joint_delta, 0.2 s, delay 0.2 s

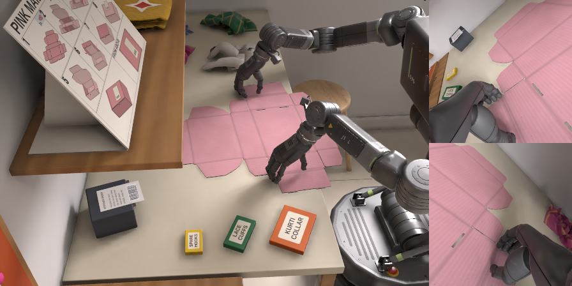R joints 63 38 -40 95 47 -91 30, 579 -237 819, -17 -2 -99, 98 9 -17, 35, tips 15 22 124, 21 72 125, 4 72 125, -12 72 122, -28 74 109. L joints 88 46 -81 109 58 -83 68, 524 175 822, -17 -1 -99, -98 -9 17, 75, tips 15 -2 125, 21 -92 125, 4 -92 126, -12 -93 122, -28 -94 108. Torso joints 186. Base. Camera 784 1086 1750, -4 -75 -66, -100 7 -2

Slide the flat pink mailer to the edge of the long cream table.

R471519491616491449609500t501500500i500500500m500500500r500500500l500500500 L503566493554521526466499t500500500i500500500m500501500r500500500l500500500 B500500500
